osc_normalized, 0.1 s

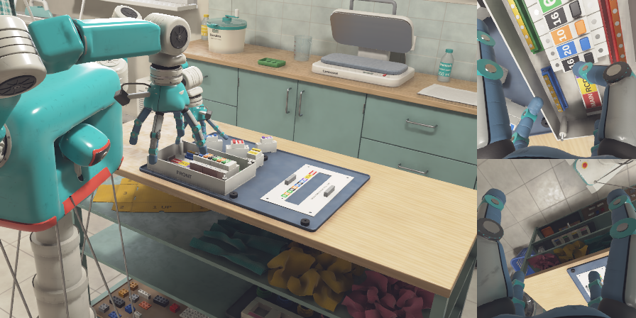R 391 -150 367, 0 0 -100, 0 100 0, 126, tips 0 -73 123, 72 0 123, 0 72 123, -72 0 123. L 244 503 106, 21 1 -98, 7 -100 1, 51, tips 0 32 122, 86 0 117, 0 -33 122, -84 0 117. Base. Camera 751 -1025 756, -22 89 -40, 97 25 4

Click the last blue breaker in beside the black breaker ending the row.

[0.000, 0.000, 0.000, 0.000, 0.000, 0.000, -1.00, 0.000, 0.000, 0.000, 0.000, 0.000, 0.000, 0.000, 0.000, 0.000, 0.000, 0.000, 0.000, -0.008, 0.095, -0.003, 0.000, 0.002, 0.291, 0.12, 0.000, 0.006, 0.003, 0.009, 0.000, -0.011, 0.000, 0.000, 0.000, -0.017, 0.000, -0.015, 0.000, 0.000, 0.000]
